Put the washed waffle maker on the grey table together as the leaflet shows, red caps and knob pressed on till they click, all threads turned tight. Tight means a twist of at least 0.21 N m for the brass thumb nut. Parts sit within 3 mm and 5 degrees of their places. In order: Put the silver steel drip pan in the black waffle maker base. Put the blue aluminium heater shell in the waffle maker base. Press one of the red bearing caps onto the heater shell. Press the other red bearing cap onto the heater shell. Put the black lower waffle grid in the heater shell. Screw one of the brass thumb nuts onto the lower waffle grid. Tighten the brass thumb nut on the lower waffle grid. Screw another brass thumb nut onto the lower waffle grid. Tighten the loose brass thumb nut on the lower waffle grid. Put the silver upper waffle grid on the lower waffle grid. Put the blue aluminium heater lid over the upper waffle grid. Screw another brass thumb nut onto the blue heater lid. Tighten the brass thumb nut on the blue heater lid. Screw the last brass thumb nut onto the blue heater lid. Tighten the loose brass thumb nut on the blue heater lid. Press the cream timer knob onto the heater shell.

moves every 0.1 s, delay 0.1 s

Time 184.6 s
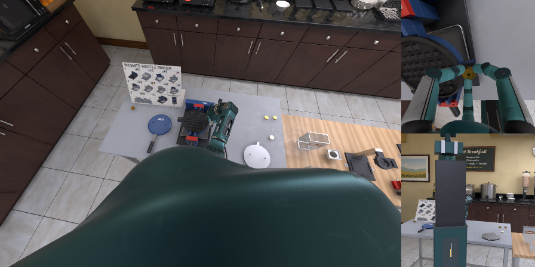C565 R516692363487599503561510421021t500484651i517510651m482511652e511634285

R500501498495532501500t500517491i477486485m526483482
R499500499495536501500m525484483
R499500500496535501500t500519490i477486486m525484484
R499501499497523501500m525484484
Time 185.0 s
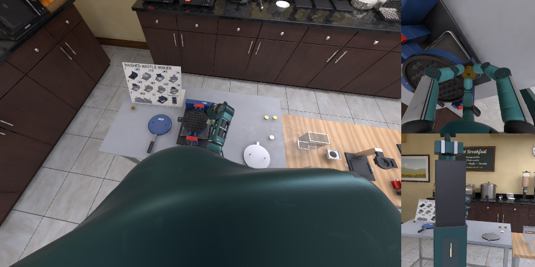C565 R516692363487599503524506403021t500483651i517510651m482510652e508637281

Rt500516491m525484483
Ri476486485m526483482
Rm526484483
hold
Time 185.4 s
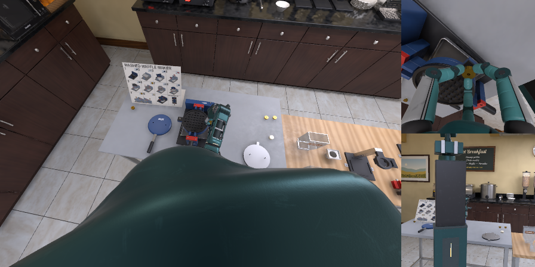C565 R516693363487599503505504400021t500483651i517510651m483510652e506638280

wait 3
R499500500500501500500t500509496i487493494m514491493
Rt500501500i499500500m500500501
Rt500499500i501500500m499500500
R499501499500497500500t500499500i501501500m499501500
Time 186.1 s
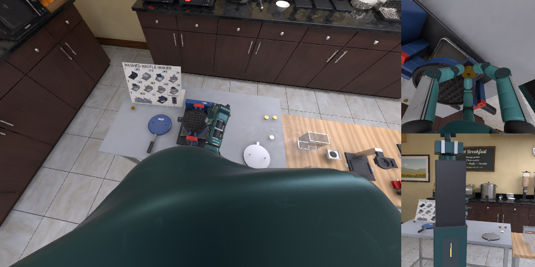C565 R516692363487599503504504400022t500482651i517510652m482510652e506638280

R499500499502478500500t500498499i501500499m498501499
R500498499505457499500t500498499i501501499
R501498501507447499500t500498499i502501499m498501499
R501499501508445499500t500498500m498501500
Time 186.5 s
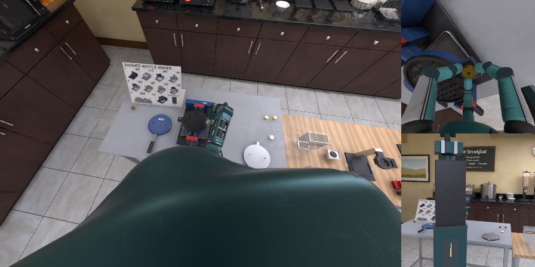C565 R516692362487599502535506406028t500479651i520512651m480511652e508636282

R501501501508445499500i501501500
R500501501507448499500t500497501i501500501
R500500501505467500500i501501501m499501501
R500500501502488500500t500497501
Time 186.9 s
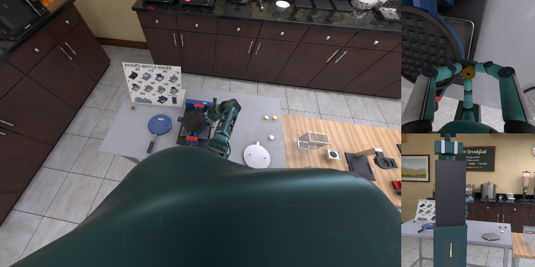C565 R516693362487599502591513460032t500477651i521512651m479512652e515629293

R500500499500498500500
R500499499
hold
hold
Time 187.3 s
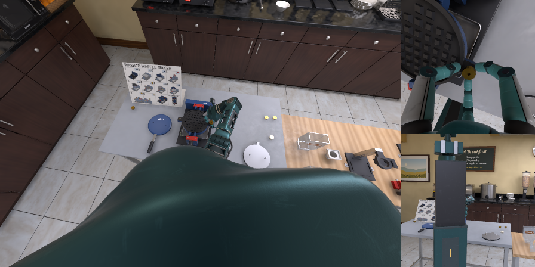C565 R516692363486599503595514471035t500474652i522513652m478513653e516627295

hold
Rt500505500i497498501m504497500
hold
R500500500t500505500m505497500
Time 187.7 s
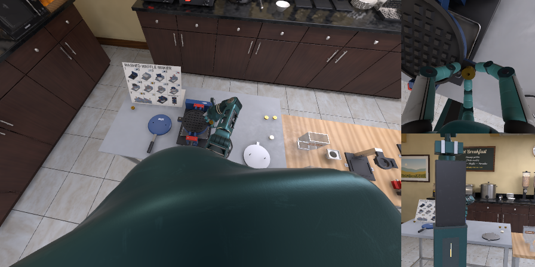C565 R516692362486599503594514470034t500475652i522513652m478513653e516627295

Rt500505500i495497500m505497500
Rt500505500i495497500m500500499
Rt500501500i499499499m502499499
Rt500512494i484491491m518490490
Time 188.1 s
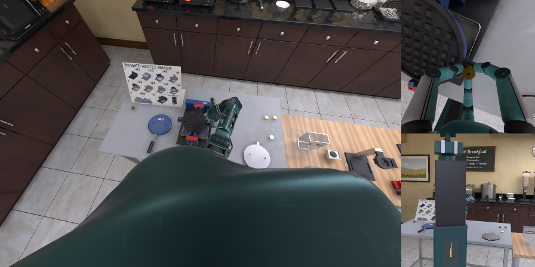C565 R516692363486599503594514470025t500481653i518510654m481511653e516627296

R500501500500502500500t500522487i472484480m531482480
R500500500498513500500t500523486i470483479m532482478
R500500500496526500500t500522487
R500499500496532501500
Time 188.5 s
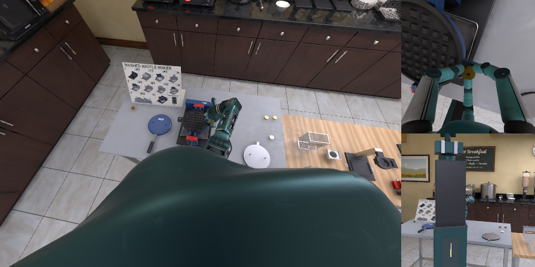C565 R516693362487599502590513458021t500482651i516509652m483510652e515628294

R500499500496533501500t500525485i468482477m533481475
R500500500496534501500t500528483i465480473m536479471
R500500500496532501500t500531479i462479468m539477466
R500500499497525501500t500530480
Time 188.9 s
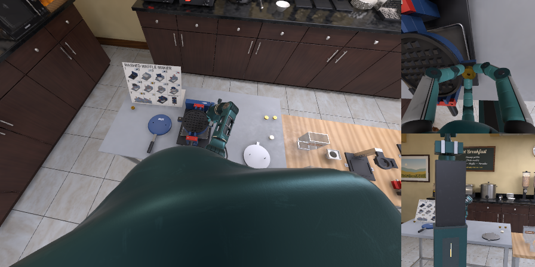C565 R516693363487599503561510421020t500484651i517510652m482510652e511634286

R500500498498517501500t500527482
R500500497498513501500i462479468
R499500496498512500500
R499500496498512500500t500525484i463480469
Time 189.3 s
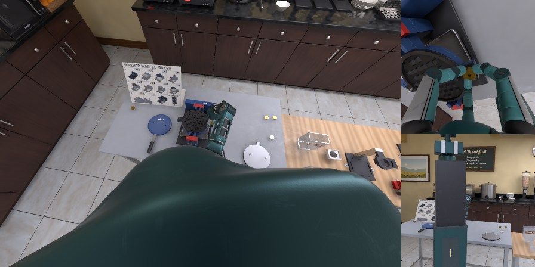C565 R516693363486599503540508409020t500486650i516509651m481511653e509636283

R499500496498513501500i462480469
R499500497498513501500i462480468m542477464
R499500498498512501500t500527482i462480469m542477463
R499500499498512501500i462481469m541477463
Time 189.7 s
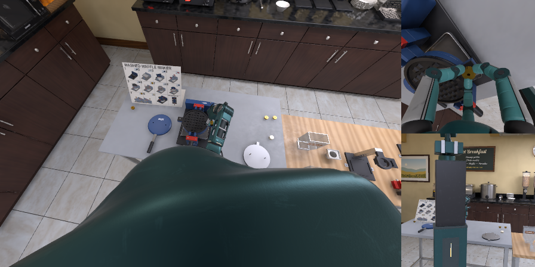C565 R516693363487599503525506403020t500484651i516509651m482510653e508637282

R499500499498512500500i462481469
R499500499498512500500i462481469
R500500498498512501500i461480469m541477464
R500500497499508501500t500526483i460480468m541478464
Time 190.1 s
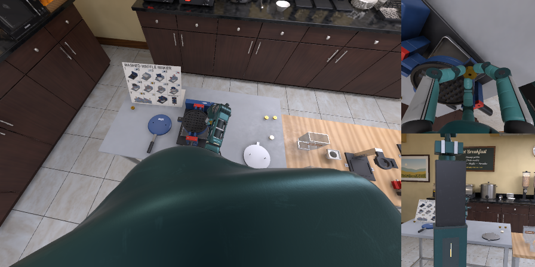C565 R516692363487599503509504401020t500486650i518510651m483510652e506637280

Rt500525484i460480469m541478465
Ri460481468m541478464
Ri460481468m541478464
R499499499500500500500i461481469m542478464
Ri461482469m542478464
Ri460482469m542478464
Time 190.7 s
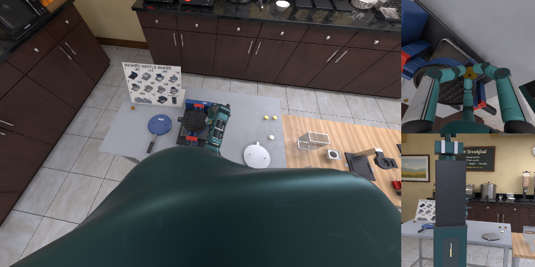C565 R516692363487599503505504400020t500486650i517510651m482511653e506638280

Ri460482469m542478464
R500500499500500500500i460482469m542478464
Rt499524485i460482469m542478464
Ri460482468m543478463
Ri460482468m543478463
R500500500500500500500i460483468m543478463
Ri460483469m543478463
Rt499523486i460483469m543478463
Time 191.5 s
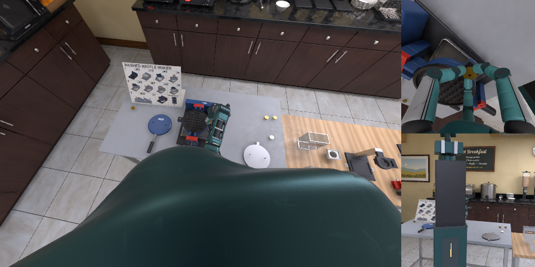C565 R516693363487599503506504400019t500486650i516510651m482511653e506638280

Rt499523486i460483469m543478463
Rt499523486i460483468m543478462
R500500499t500513493i475489486m528486483
R499500497499502501500t500501499i497499499m503498499
R498500497t500499500i501500500m499500500
R498501497t500499500i501501500
Rt500499500i501501500m499501500
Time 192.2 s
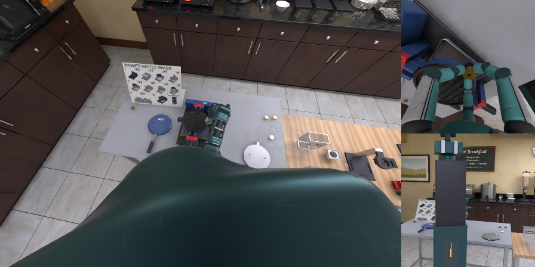C565 R516692363487599503504503400023t500484650i518510652m481511653e506638280

Rt500499499i501501499m498501500
Rt500495500i503502500m495503500
Rt500493501i504502500
Rt500492502m495503500
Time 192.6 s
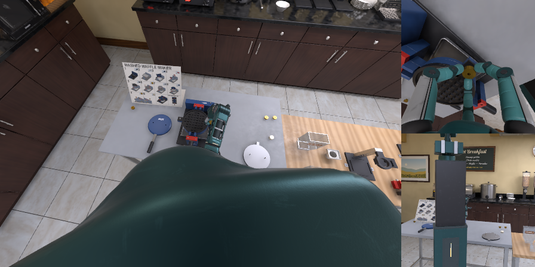C565 R516692363487599503504503400028t500480650i520512652m480512652e506638280

Rt500496501i501501500
R500500500
R500499500501490500500
R500498500504469499500
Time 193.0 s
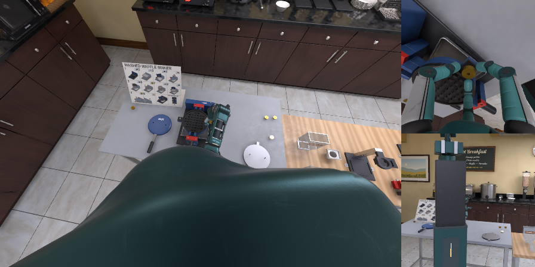C565 R516693363487599503504503400037t500474652i523513652m476514652e506638280

R500498500507452499500m501500500
R501499501508446499500m502499500
R501500501508445499500
R501501501507444499500
